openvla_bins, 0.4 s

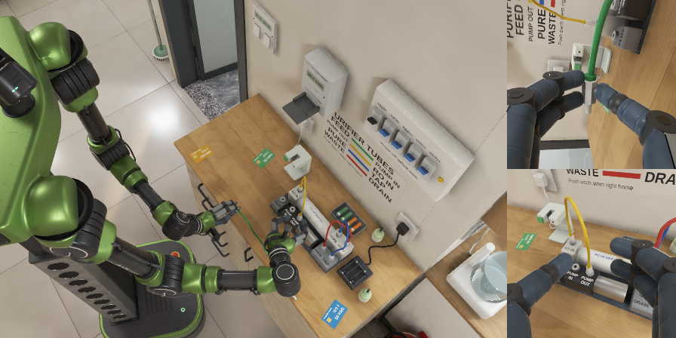R 130 168 1498, 44 -49 75, 88 42 -24, 34, tips 0 -26 145, 12 26 147, -12 25 147. L -68 142 1669, 83 -38 40, -9 62 78, 8, tips 0 11 144, 12 -14 146, -12 -14 146. Base. Camera 2511, -1 -49 -87

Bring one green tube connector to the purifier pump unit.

128 128 128 128 128 128 70 128 128 128 128 128 128 128 128 128 127 98 75 111 154 123 0 128 128 128 128 128 128 128 128 128 128 128 128
